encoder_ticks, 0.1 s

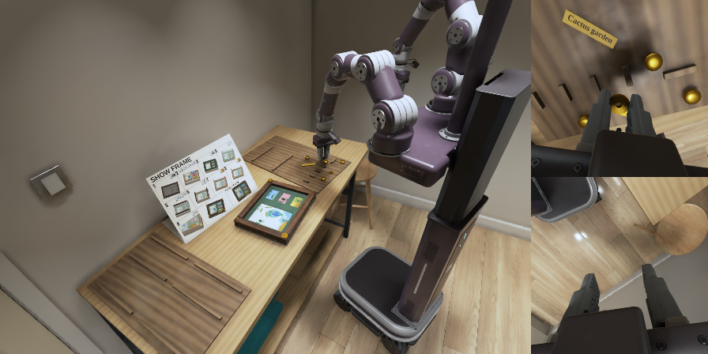R joints 18 -1 26 124 1 31 -98, 314 -270 317, 1 0 -100, 98 -18 1, 50. L joints -19 45 43 71 -1 19 1, 443 56 82, 2 0 -100, -33 -95 0, 22. Torso joints 843. Base. Camera -336 969 870, 65 -46 -60, -63 -77 -9
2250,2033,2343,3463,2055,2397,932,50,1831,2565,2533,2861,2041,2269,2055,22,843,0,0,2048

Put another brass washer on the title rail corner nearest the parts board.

2250,2033,2342,3463,2055,2397,934,50,1885,2503,2571,2932,2044,2232,2089,16,843,0,0,2048
